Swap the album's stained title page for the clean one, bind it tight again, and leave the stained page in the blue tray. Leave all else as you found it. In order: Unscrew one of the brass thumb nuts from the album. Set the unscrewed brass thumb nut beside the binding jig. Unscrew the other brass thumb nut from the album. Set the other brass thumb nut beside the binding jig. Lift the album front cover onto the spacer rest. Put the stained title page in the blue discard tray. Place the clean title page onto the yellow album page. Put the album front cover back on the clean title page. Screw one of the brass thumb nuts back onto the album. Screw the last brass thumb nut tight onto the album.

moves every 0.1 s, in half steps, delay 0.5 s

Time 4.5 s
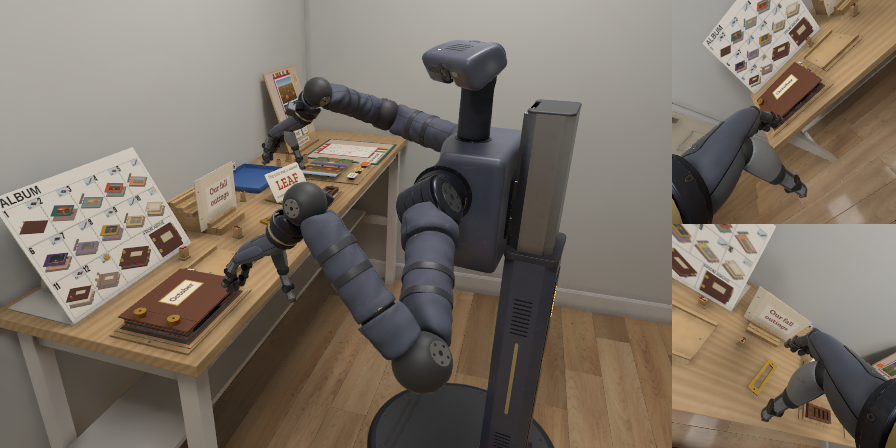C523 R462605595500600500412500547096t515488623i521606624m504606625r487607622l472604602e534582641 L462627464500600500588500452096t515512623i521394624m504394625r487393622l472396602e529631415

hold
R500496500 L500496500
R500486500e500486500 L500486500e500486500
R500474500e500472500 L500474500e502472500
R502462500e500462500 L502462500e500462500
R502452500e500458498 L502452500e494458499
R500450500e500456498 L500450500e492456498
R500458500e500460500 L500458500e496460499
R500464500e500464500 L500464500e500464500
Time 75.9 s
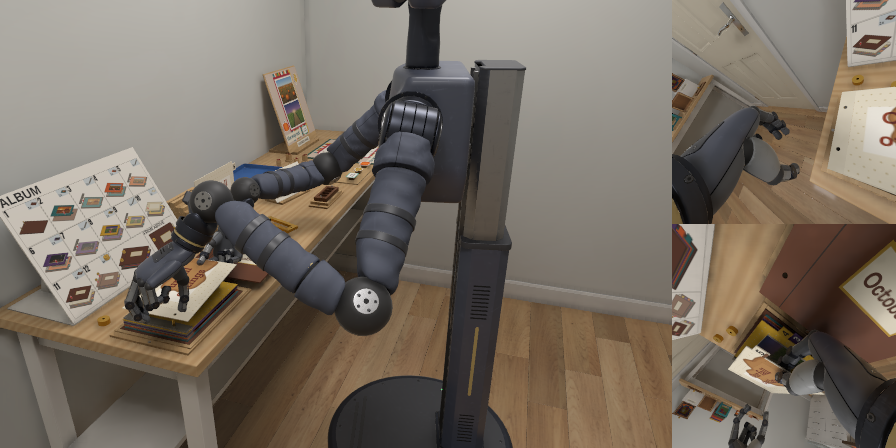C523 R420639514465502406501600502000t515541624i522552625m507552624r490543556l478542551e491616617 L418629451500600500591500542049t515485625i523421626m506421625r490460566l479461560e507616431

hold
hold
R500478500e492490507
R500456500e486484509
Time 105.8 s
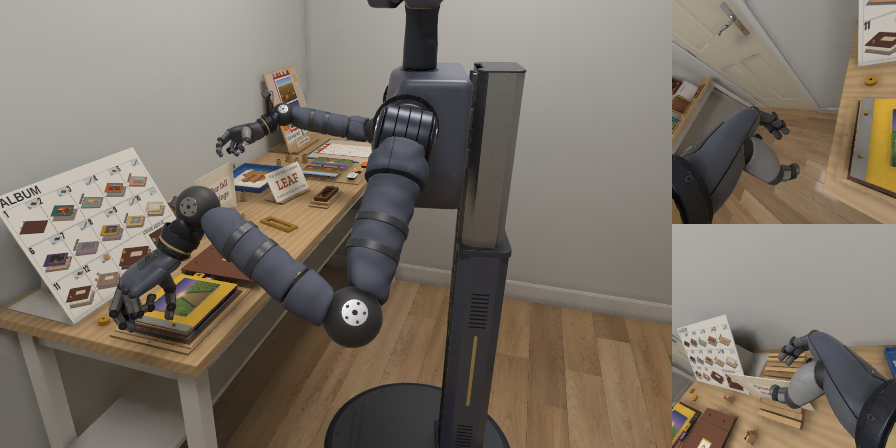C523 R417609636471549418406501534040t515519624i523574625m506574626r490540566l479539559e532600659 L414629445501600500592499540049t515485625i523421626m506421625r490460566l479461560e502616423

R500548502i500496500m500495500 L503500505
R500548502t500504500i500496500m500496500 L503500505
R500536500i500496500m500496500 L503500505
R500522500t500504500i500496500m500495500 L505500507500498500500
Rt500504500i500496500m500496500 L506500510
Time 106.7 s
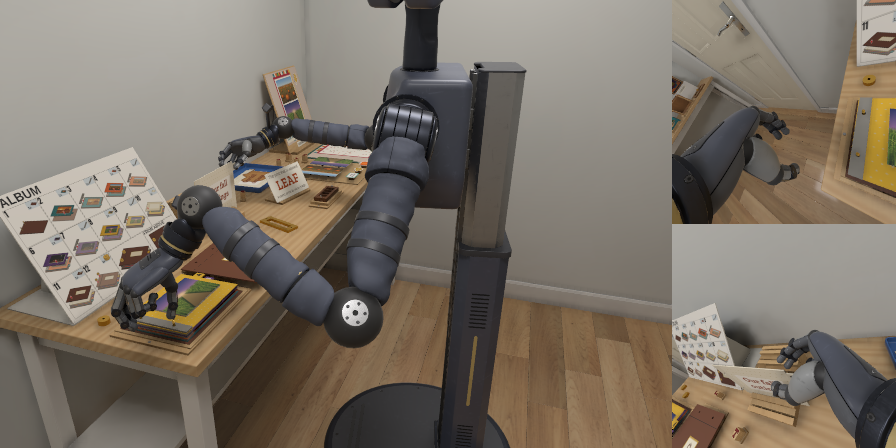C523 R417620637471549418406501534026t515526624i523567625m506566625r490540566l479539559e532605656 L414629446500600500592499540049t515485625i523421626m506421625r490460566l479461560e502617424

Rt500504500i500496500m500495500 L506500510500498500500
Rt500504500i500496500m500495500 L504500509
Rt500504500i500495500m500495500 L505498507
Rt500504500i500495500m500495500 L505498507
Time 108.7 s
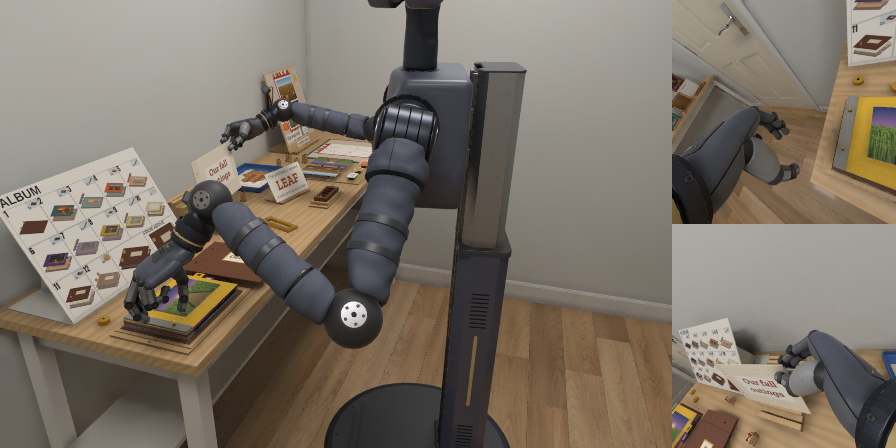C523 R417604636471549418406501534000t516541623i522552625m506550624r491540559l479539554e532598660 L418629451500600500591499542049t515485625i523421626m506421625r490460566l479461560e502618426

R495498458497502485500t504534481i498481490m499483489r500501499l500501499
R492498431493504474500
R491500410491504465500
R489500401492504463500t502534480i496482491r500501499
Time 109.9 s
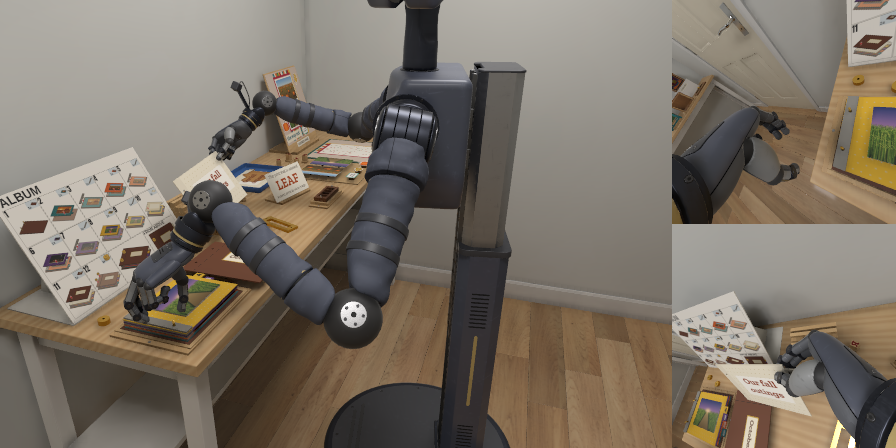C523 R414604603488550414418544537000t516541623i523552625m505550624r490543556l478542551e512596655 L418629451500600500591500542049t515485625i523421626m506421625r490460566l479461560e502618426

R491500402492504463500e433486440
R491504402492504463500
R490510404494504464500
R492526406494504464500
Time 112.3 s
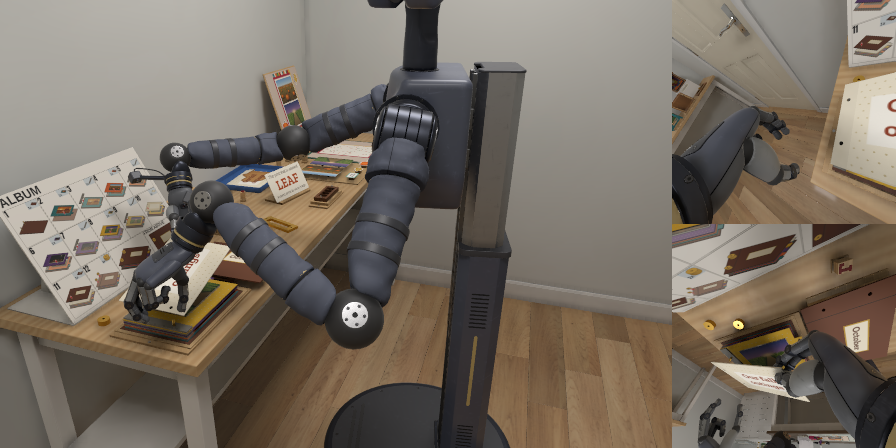C523 R406627520518523404509597524000t515540624i527549624m506551625r490543556l478542551e469591594 L418629451500600500591500542049t515485625i523421626m506421625r490460566l479461560e503618425

R502516500498502498500
R502506498
R502502498
hold
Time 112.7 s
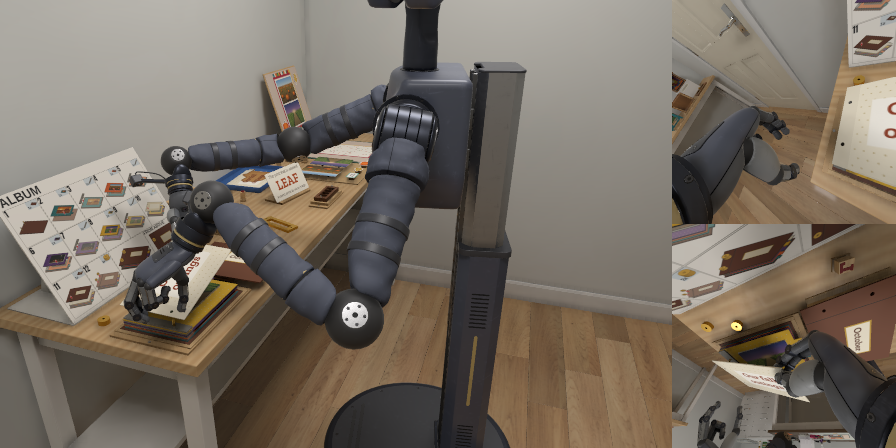C523 R407630520517522404510597523000t515540623i523552624m506550625r490543556l478542551e470593594 L418629451500600500591500542049t515485625i523421626m506421625r490460566l479461560e503618425

hold
hold
hold
R500498500499500504500
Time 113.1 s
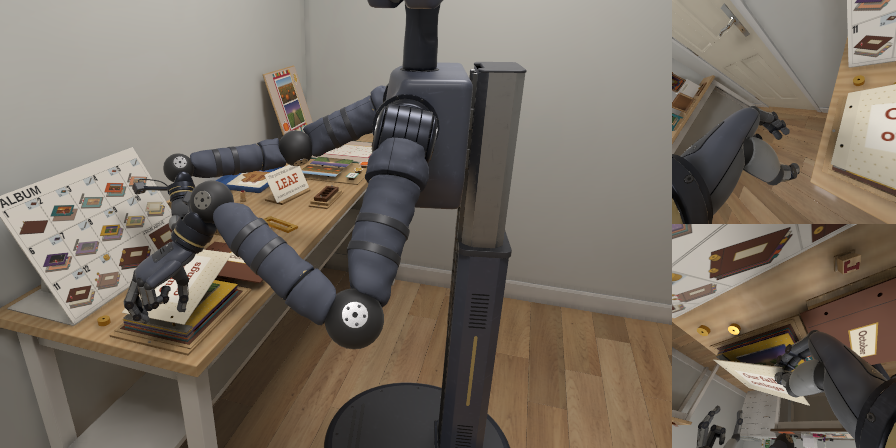C523 R407633519516520403511597522000t515540623i524551624m506550625r490543556l478542551e471595594 L418629451500600500591500542049t515485625i523421626m506421625r490460566l479461560e503618425

R500498502496498507500
R502500502496498507500
R502500502497498505500
R500500500499498504500
R500500500500500502500
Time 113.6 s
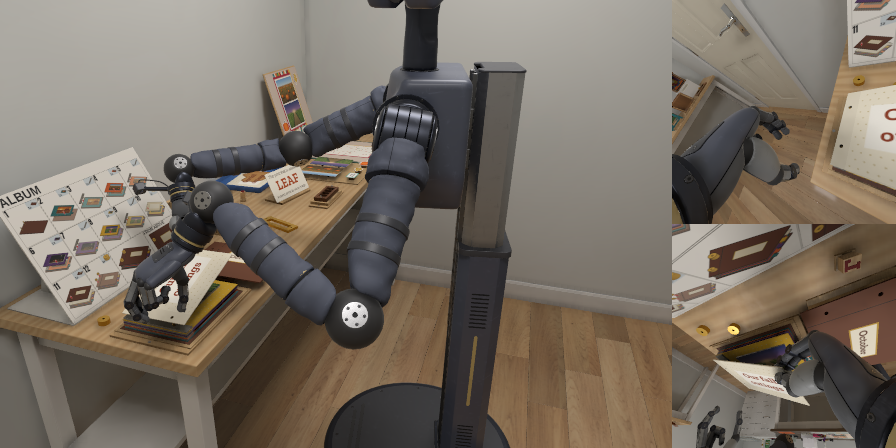C523 R407633519515520403510597522000t515540623i524551624m506550625r490543556l478542551e471595594 L418629451500600500591500542049t515485625i523421626m506421625r490460566l479461560e503618425

hold
hold
hold
hold
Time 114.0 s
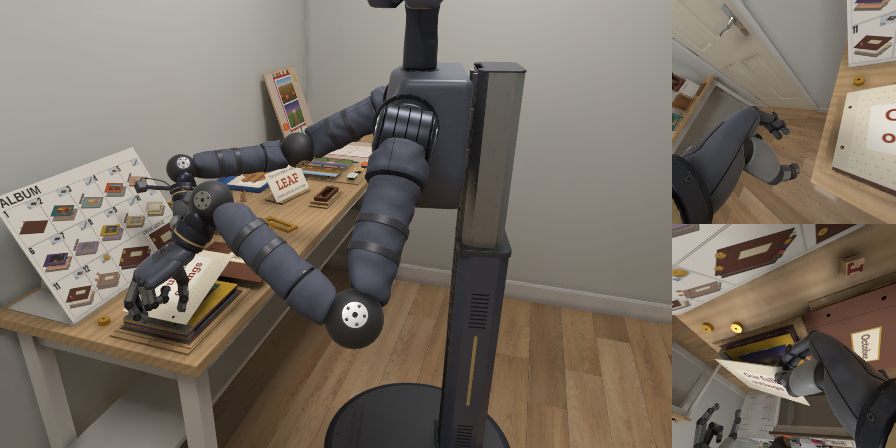C523 R407633520516519403505598520000t515540623i524551624m506550625r490543556l478542551e472596595 L418629451500600500591500542049t515485625i523421626m506421625r490460566l479461560e503618425

hold
R498502500 L497504516501502494500
R498504498 L490508535503506488500
L483514558506512483500
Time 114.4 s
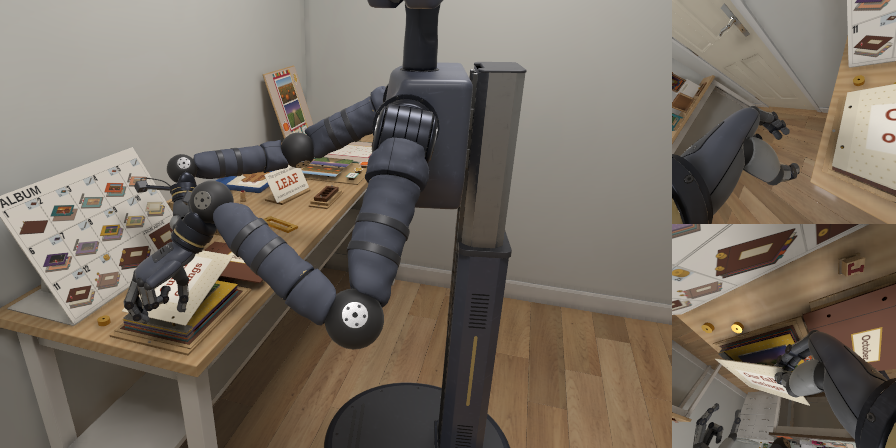C523 R407633520516519403505598520000t515540623i524551624m506550625r490543556l478542551e472596596 L418629451500600500591500542049t515485625i523421626m506421625r490460566l479461560e503618425

R500502502t504535480i496486493m498481487 L480518575509516477500
R502504502 L478520581509518475500
R502508502 L480520573507516479500
R500510500 L487526550505510485500
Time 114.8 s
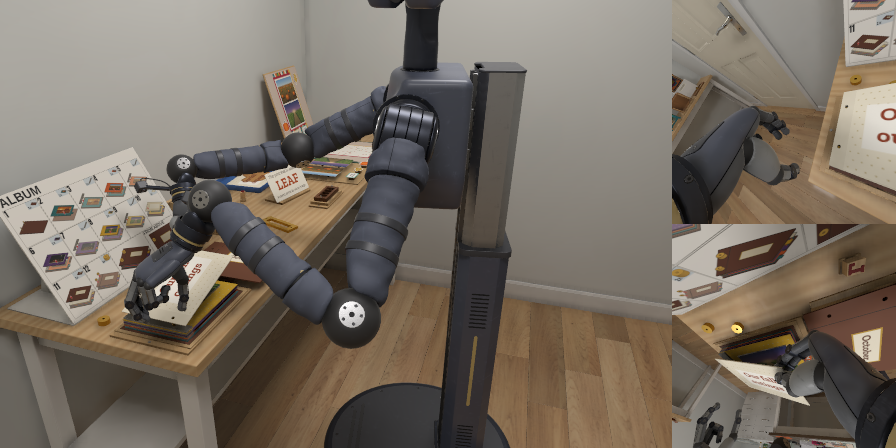C523 R407634519516519403505598520000t515540623i524551624m506550625r490543556l478542551e472596595 L417630454504600501592496540049t515485625i523421626m506421625r490460566l479461560e499618427

R500508500 L492532527504506493500
R502508500 L498528510
R502506500 L502518502
L502510500500500500500
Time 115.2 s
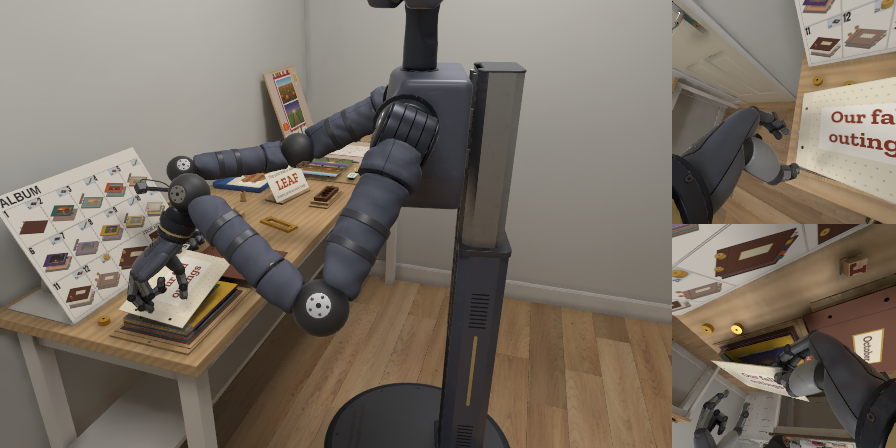C523 R407635519516519403505598520000t516540624i527550624m506550625r490543556l478542551e472597595 L413634471521598505594478528049t515485625i523421626m506421625r490460566l479461560e487619438

R500502500t504536479 L500504500
hold
R500500500
R500498500 L500500500
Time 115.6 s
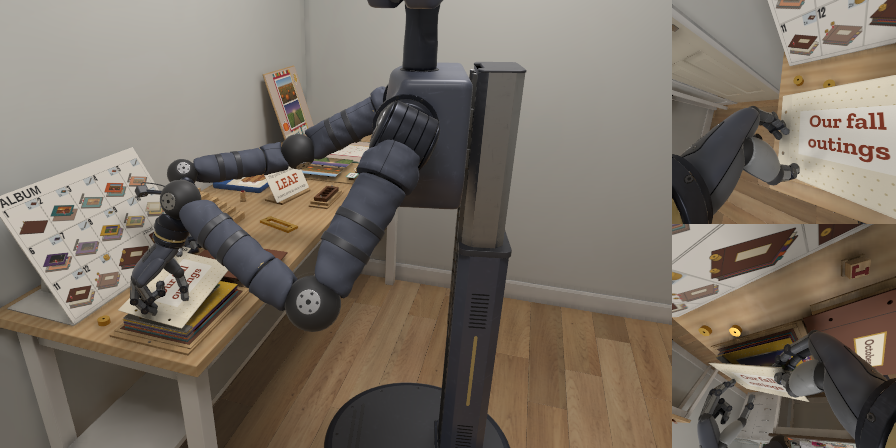C523 R407637519516519403505598520000t516540624i527550624m506550625r490543556l478542551e472597595 L412640475525597506593474525049t515485625i523422626m506421625r490460566l479461560e486620440

R500496500500500502500 L502492500
R500492500 L502482500
R500488500 L500468500
R500484500 L500460498
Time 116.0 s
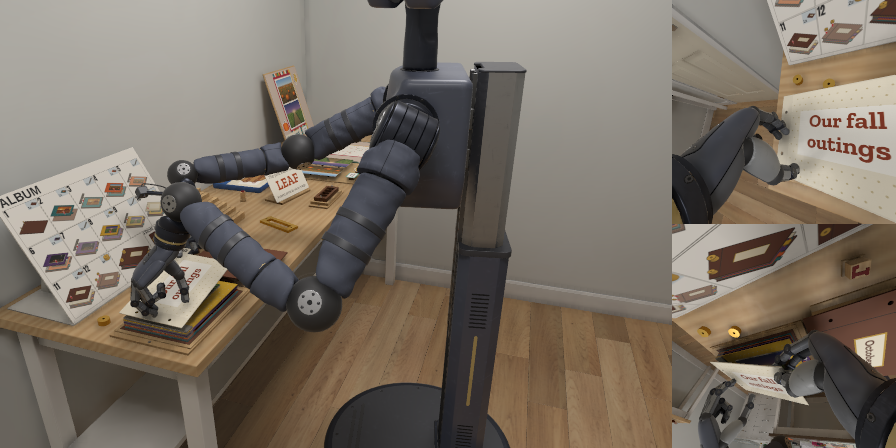C523 R407637519516519403506598520000t516540624i527550624m506550625r490543556l478542551e472597594 L412640475525597506593474525048t515485625i523422625m506421625r490460566l479461560e486620440

R502486502t505536479i492486493 L500466500
R502490502 L500478500
R500494500 L500488500
hold
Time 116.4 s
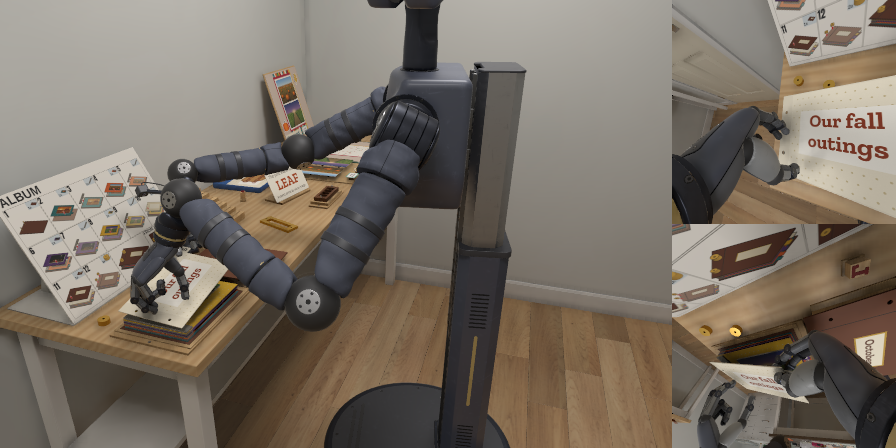C523 R407635519516519403505598520000t516540624i527550624m506550625r490543556l478542551e472597595 L412637475525597506593474525049t515485625i523422626m506421625r490460566l479461560e485619440

R500498498 L500498500
hold
hold
Rt505537479i492485493
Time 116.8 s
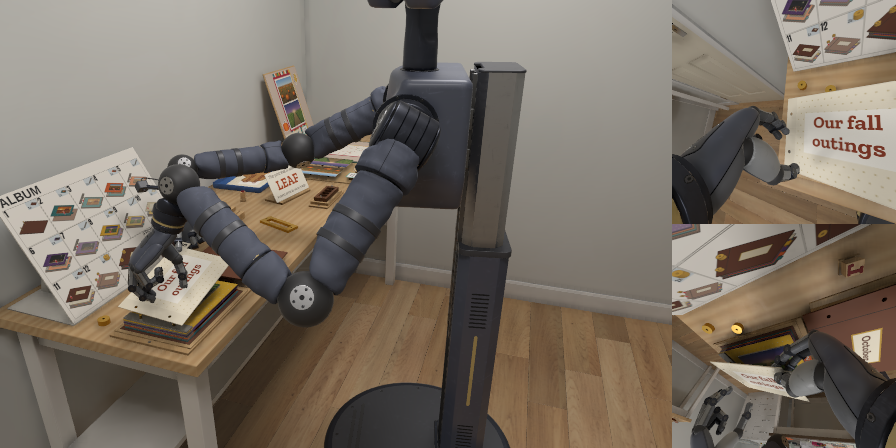C523 R407633520515519403505598520000t516539624i527550624m506550625r490543556l478542551e472597596 L412631475525597506593474525049t515485625i523422626m506421625r490460566l479461560e482618440

hold
hold
L505498487499498504500
R500500500498500500500 L508496471498494510500
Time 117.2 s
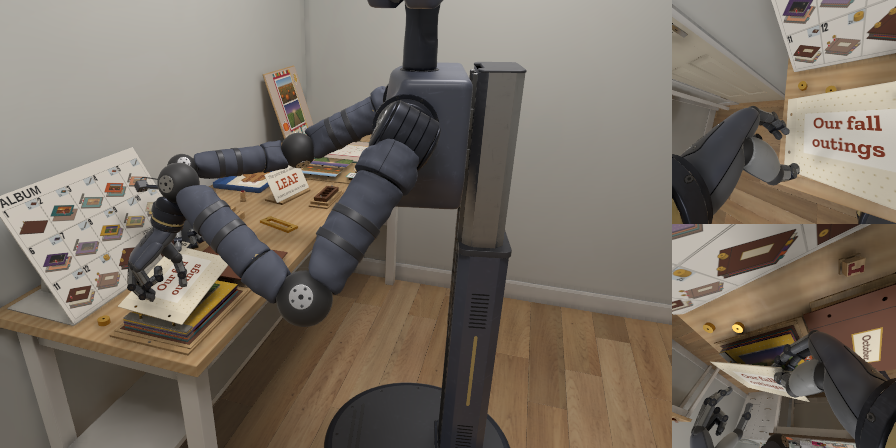C523 R407633519516519403505598520000t516540624i527550624m506550625r490543556l478542551e472597596 L412631475525597506593474525049t515485625i523422626m506421625r490460566l479461560e482618440

L515494450495488515500
R502500500 L519494432492484519500
L520494425491484523500
R500500502498500500500 L522494429493486523500
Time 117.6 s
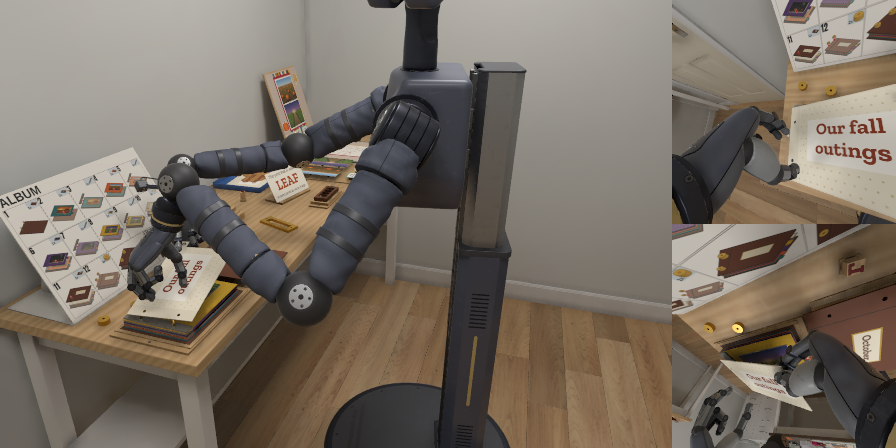C523 R407633519516519403505598520000t516540623i523552625m506550624r490543556l478542551e472597596 L412631474524597506594475525049t515485625i523422626m506421625r490460566l479461560e483618440

L516494446494490517500
L509496467496492509500
L503498484
L501500494500498502500
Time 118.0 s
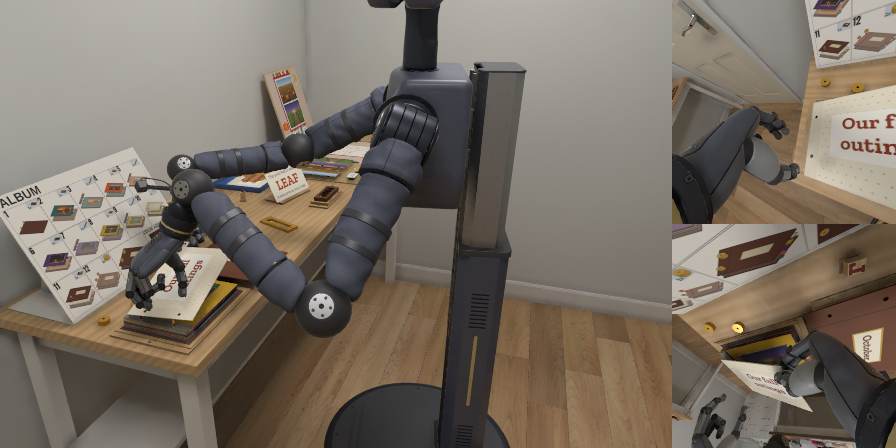C523 R407633520516518403505598519000t516540623i523552625m506550624r490543556l478542551e472597596 L415630460510599503593490536049t515485625i523422626m506421625r490460566l479461560e494618431

hold
L502500498
hold
hold
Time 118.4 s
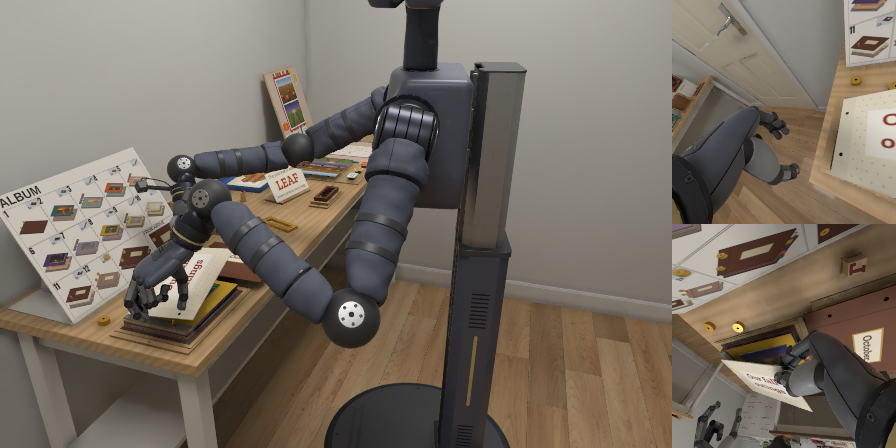C523 R407633520516518403505598519000t516540623i523552625m506550624r490543556l478542551e472597596 L417629451501600500591499542049t515485625i523422626m506421625r490460566l479461560e502618426

Rt504536479i497484491m498482488
R502500500498500502500
hold
hold
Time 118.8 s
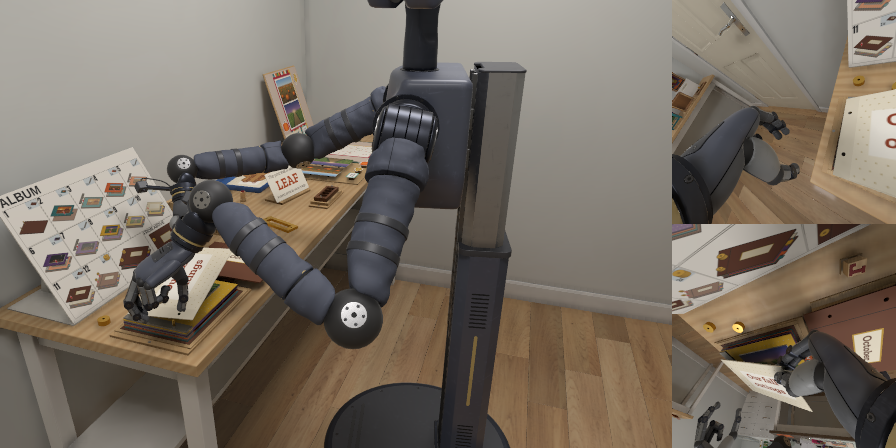C523 R407633520516518403505598519000t516540623i523552625m506550624r490543556l478542551e472597596 L418629451500600500591500542049t515485625i523422626m506421625r490460566l479461560e502618426

R500498500501502506500
R502498500499506512500
R504500501499506512500
R502500500497504512500
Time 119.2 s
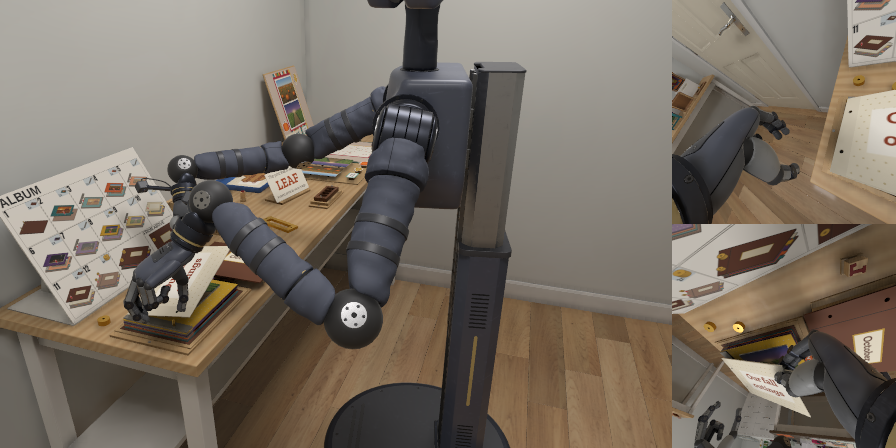C523 R407633520515517403504598518000t516541623i520553624m506549624r490543556l478542551e472597596 L418629451500600500591500542049t515485625i523422626m506421625r490460566l479461560e502618426

R500500500498504508500t503535480i500483492
R500500500499502504500
hold
hold
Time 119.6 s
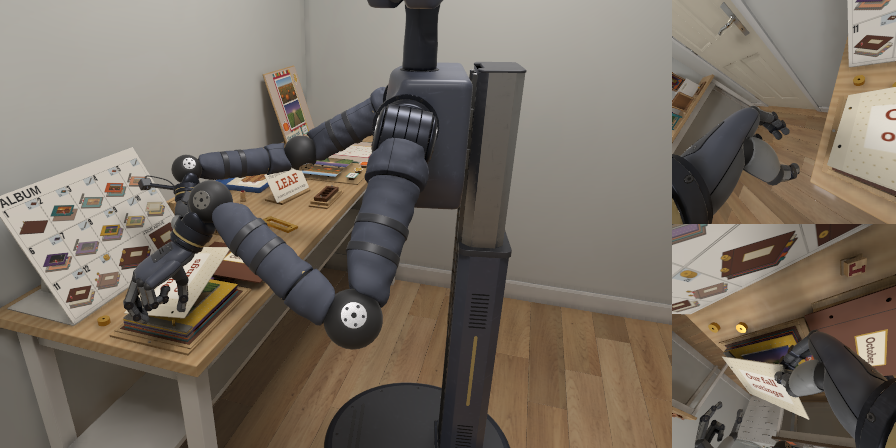C523 R407633520511518402498598518000t516541623i520553624m506549624r490543556l478542551e474600600 L418629451500600500591500542049t515485625i523422626m506421625r490460566l479461560e502618426

hold
hold
hold
R500498500500496510500t502535480
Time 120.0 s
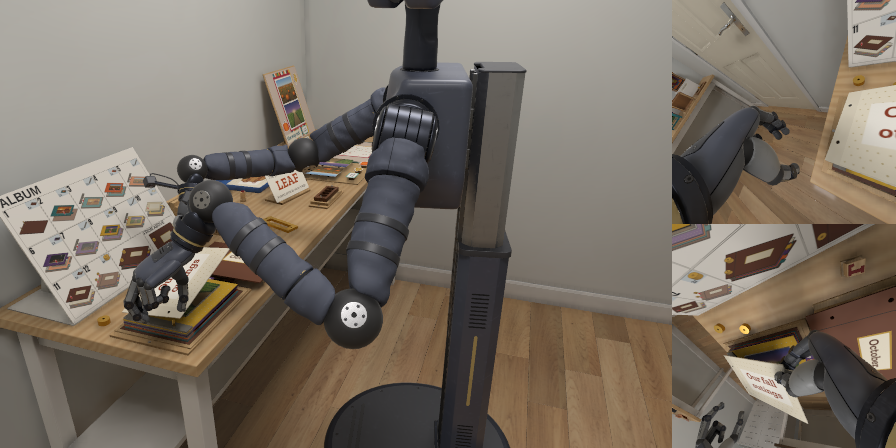C523 R407633520509518402494598517000t516541623i518553624m506549624r490543556l478542551e476601601 L418629451500600500591500542049t515485625i523422626m506421625r490460566l479461560e502618426

R500498500500494518500e503500515
R500500502502494519500
R498498502502494517500
R498498500499494512500t501535480i501482492
R500500500499498506500
hold
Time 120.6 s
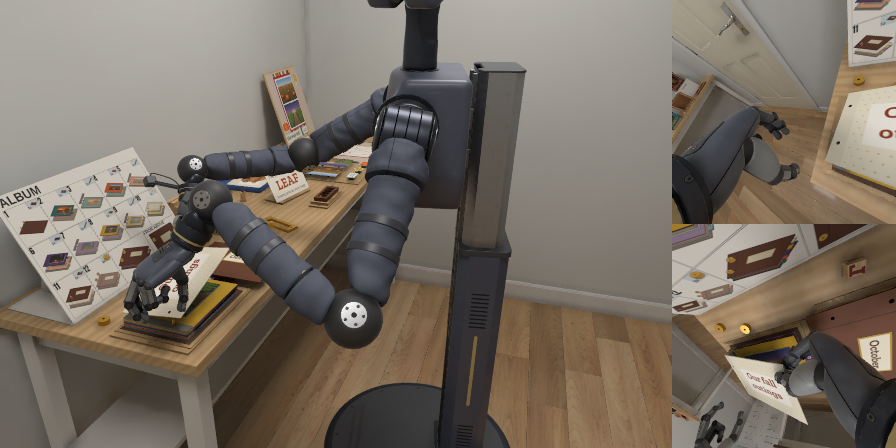C523 R407633519510518402489598517000t516541623i518553624m506549624r490543556l478542551e476602603 L418629451500600500591500542049t515485625i523422626m506421625r490460566l479461560e502618426

Rt500535480i497487494
Ri496489495
hold
hold
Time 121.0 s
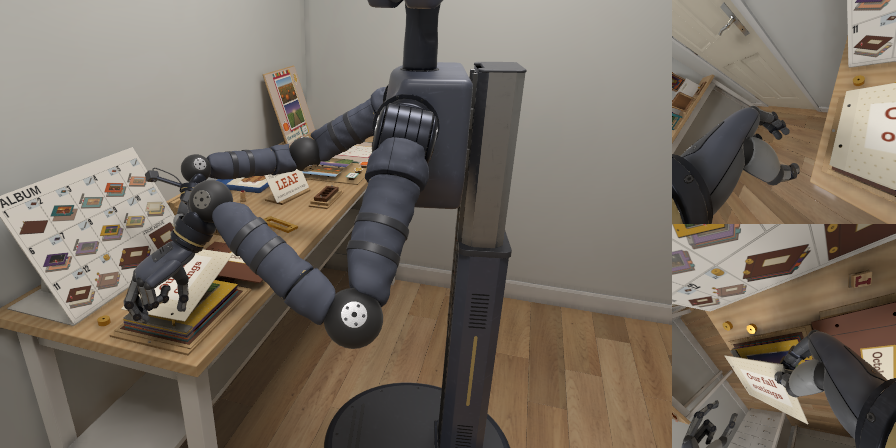C523 R407633520512520403478596517000t516540623i522553625m506549624r490543556l478542551e476602604 L418629451500600500591500542049t515485625i523422626m506421625r490460566l479461560e502618426

R510502502i497486494 L497504516501504496500
R518508502 L490508535502508490500
R514520503 L483512558506512483500
R503526503 L480516575507516477500
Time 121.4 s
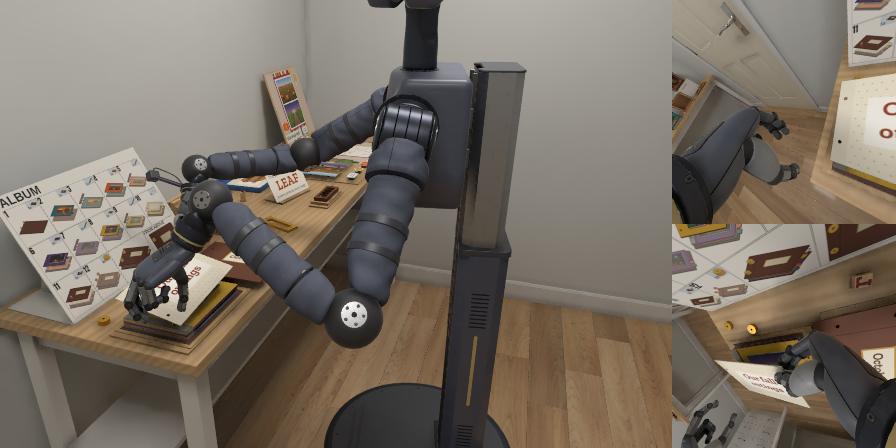C523 R407633520512520403478596517000t516540623i523552625m506550624r490543556l478542551e477602604 L418629451500600500591500542049t515485625i523422626m506421625r490460566l479461560e502618426

R500522500i498485493 L479522579509516475500
R500514498 L480524571509516479500
R500508500 L487526550505512485500
R502508500t500535480i500483491 L494530527504506493500
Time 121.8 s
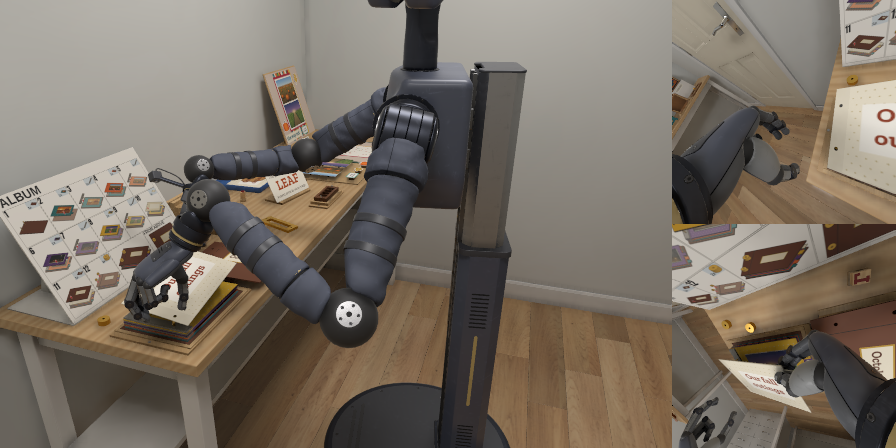C523 R409634520512520403478596517000t515540623i522552625m506550624r490543556l478542551e478604606 L417630456505600502592494538049t515485625i523422626m506421625r490460566l479461560e496619430

R502508500 L497526512
R500508500 L500520502500500500500
L500510498
hold
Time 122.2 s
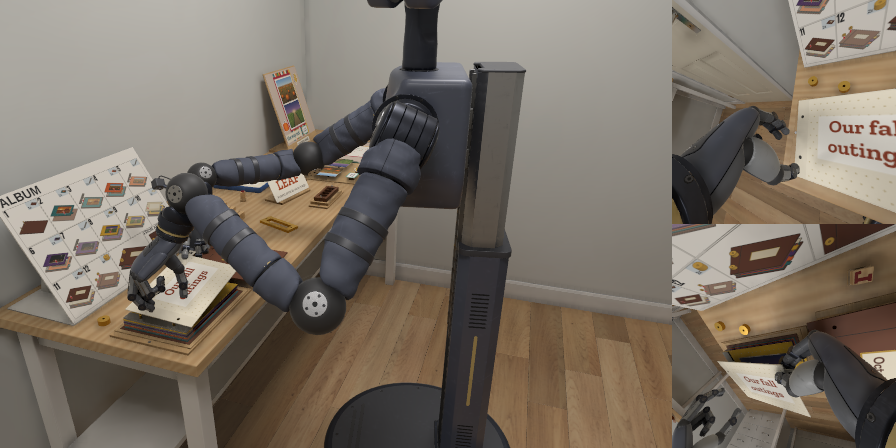C523 R409639520512520403478596517000t515541623i520553625m506550624r490543556l478542551e479605605 L413635472523597506594477526049t515485625i523422626m506421625r490460566l479461560e486619439

hold
R502496500 L500490500
R502492500 L500480500
R500486502 L500468500
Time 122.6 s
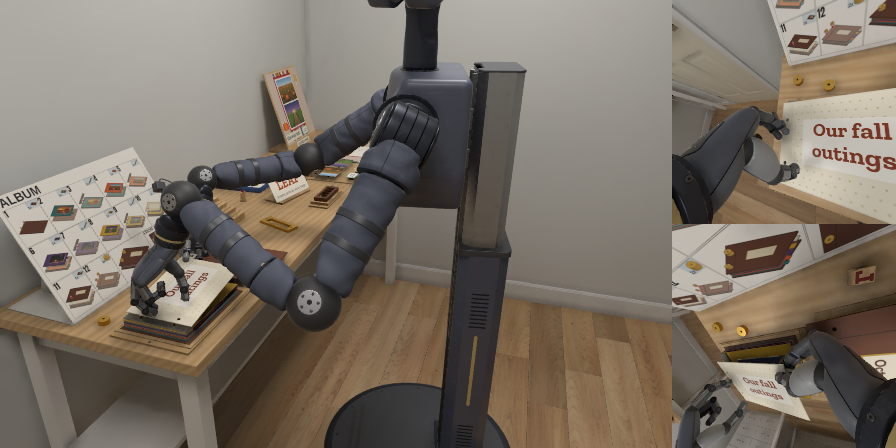C523 R409640520512520403478596517000t515541623i519553625m506549624r490543556l478542551e479606604 L412640475525597506593474525049t515485625i523422626m506421625r490460566l479461560e486620440

R500484502t499534480i501482491 L500462500
R500486500 L500466500
R500490500 L500476502
Ri500484492 L502488500
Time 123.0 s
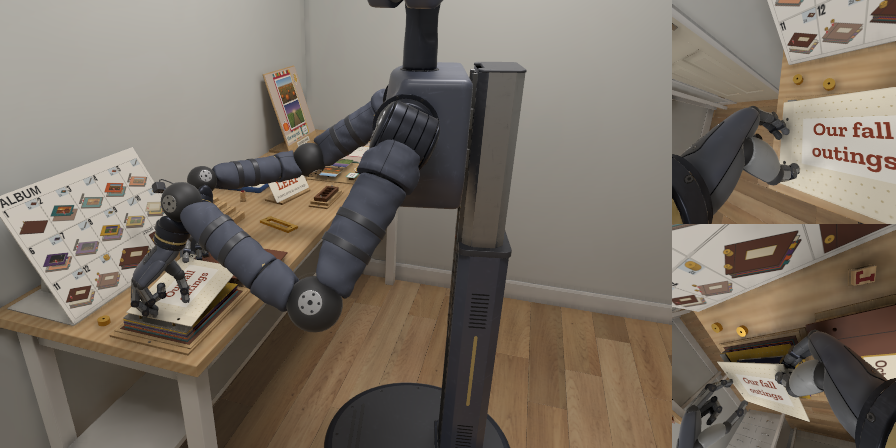C523 R410640520512520403478596517000t515541623i519553625m506549624r490543556l478542551e479606605 L412639475525597506593474525049t515485625i523422626m506421625r490460566l479461560e486620440

hold
Ri500483491 L500498500
Ri502480490
Rt499534480i501482491
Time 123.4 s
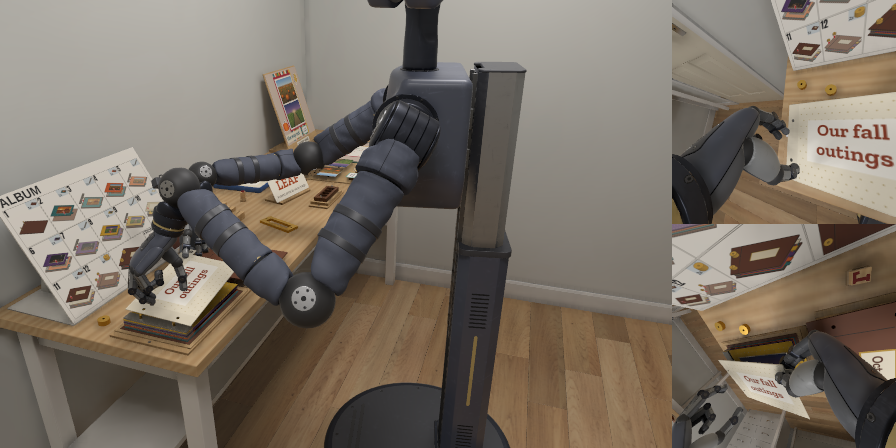C523 R409637520512520403478596517000t515541623i520552625m506550624r490543556l478542551e479605605 L412632475525597506593474525049t515485625i523422626m506421625r490460566l479461560e483618441

Ri498488495
R500498498
hold
hold
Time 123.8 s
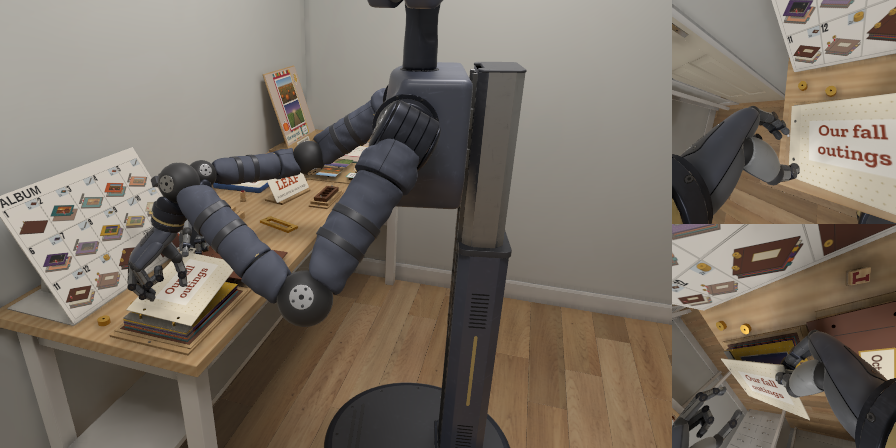C523 R409637520512520403478596517000t514541623i521552624m506550624r490543556l478542551e479605605 L412631475525597506593474525049t515485625i523422626m506421625r490460566l479461560e482618441

hold
R500498500501500496500 L505498487499498504500
R498496500502502492500 L509496469498494510500
R496492499503502484500 L515496448495488515500
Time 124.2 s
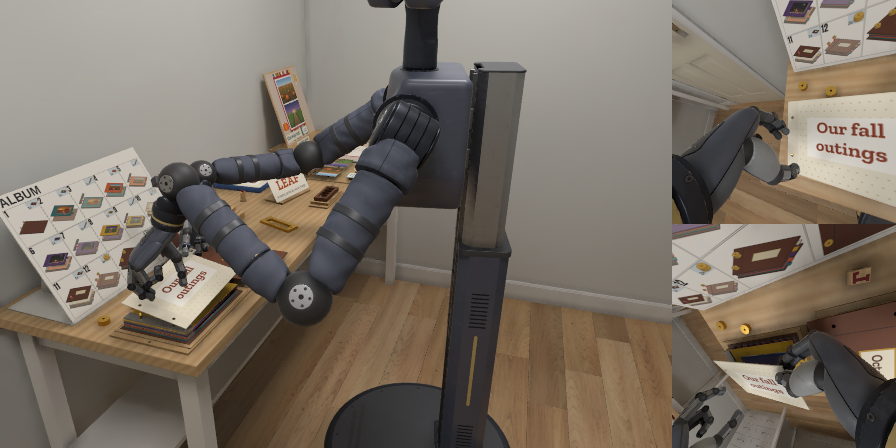C523 R409637520512520403478596517000t514540623i523552625m506550624r490543556l478542551e479605605 L412631475525597506593474525049t515485625i523422626m506421625r490460566l479461560e482618441

R494488499503502478500 L519494432492486519500
R494486499503502476500 L520492427491484523500e561496446
R494490499503502476500 L520494429493484521500
R494492499502500482500 L516496446494488517500
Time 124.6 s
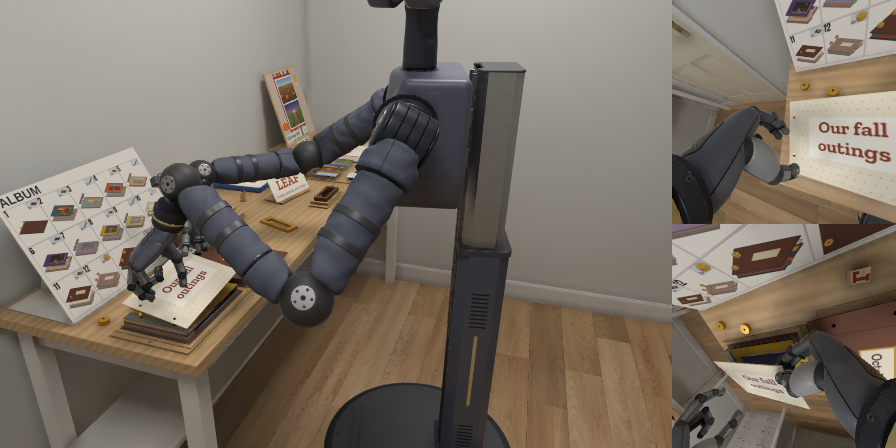C523 R409636520512520403481596518000t514540623i523552625m506550624r490543556l478542551e478604604 L413631472521597506594478527049t515485625i523422626m506421625r490460566l479461560e485618438

R496494499502500490500 L509498467496494511500
R498496500501500494500 L505498485
L504498493498498502500
hold
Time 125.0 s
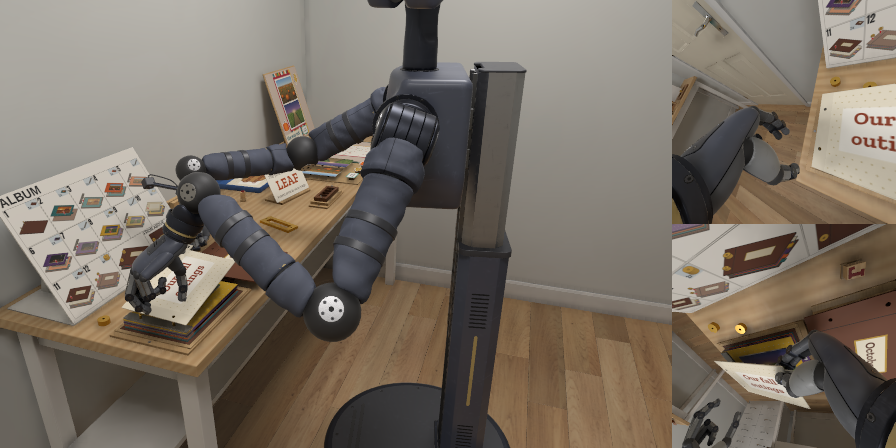C523 R408634520514521403498598521000t514540623i523552625m506550624r490543556l478542551e474599599 L416629456506600502592494539049t515485625i523422626m506421625r490460566l479461560e497618428

hold
L500500500
Rt499535480m498480487
hold
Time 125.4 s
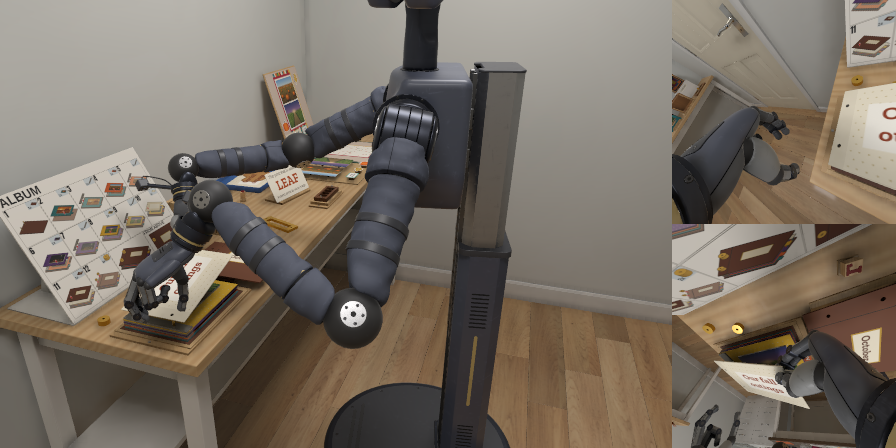C523 R407633520515521403503598522000t514540623i523552625m506550624r490543556l478542551e472597597 L418629451500600500591500541049t515485625i523422626m506421625r490460566l479461560e502617425

hold
R502498500502500502500
R500498500501500504500
R500498502501500504500
hold
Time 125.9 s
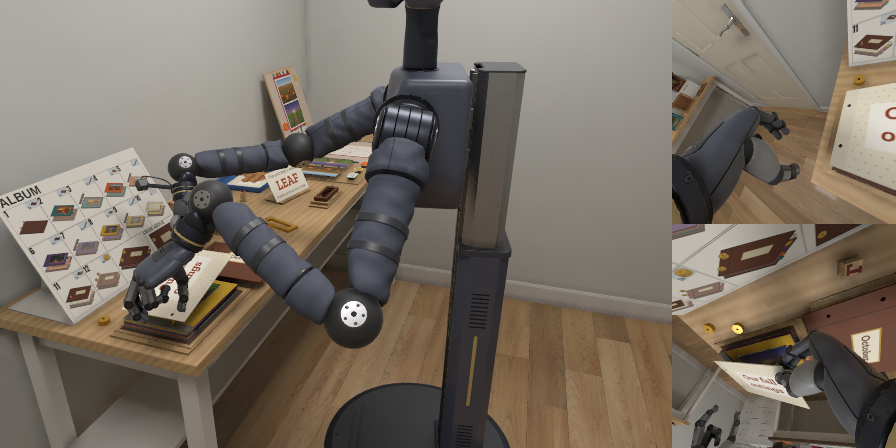C523 R407633520515521403503598522000t514540623i523552625m506550624r490543556l478542551e472597597 L418629451500600500591500542049t515485625i523422626m506421625r490460566l479461560e502617425

hold
hold
hold
hold
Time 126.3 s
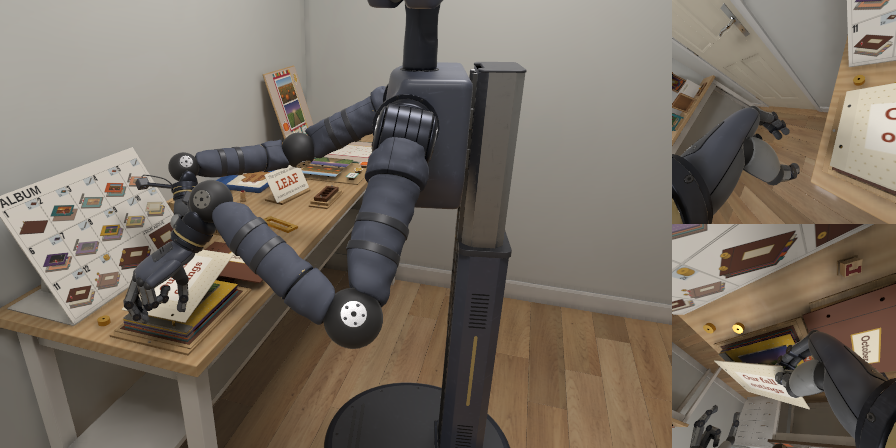C523 R407633519515522404501597522000t514540623i523552625m506550625r490543556l478542551e472597597 L418629451500600500591500542049t515485625i523422626m506421625r490460566l479461560e502617425

hold
R500502498500498500500 L497504516503502495500
R498506498 L490508535504506489500
R498508500 L483514558506512483500
R500510502 L480518575509516479500
R500510500 L479520579509518477500
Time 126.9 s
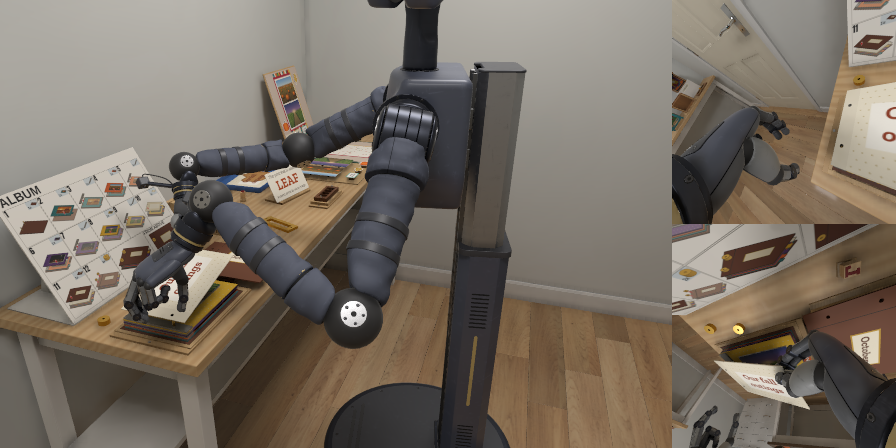C523 R407633520515522404501597523000t514540623i523552625m506550625r490543556l478542551e472597598 L418629451500600500591500542049t515485625i523422626m506421625r490460566l479461560e502617425

R500510500 L480522573507516477500
R502508500 L487526550505512485500
R502508500 L494530527504506493500
R502508500 L500528510
